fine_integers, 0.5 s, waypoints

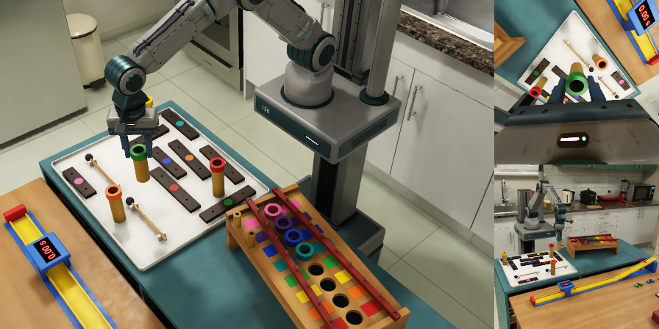R 659 3 272, 0 -1 -100, 76 -65 1, 42. Base. Camera 1129 943 1181, -48 -55 -68, -75 66 0
65895,271,27229,28447,13139,-67,4153,0,0,0

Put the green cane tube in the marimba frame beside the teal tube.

59370,19150,29723,28507,13005,-71,3154,-8,1,-3
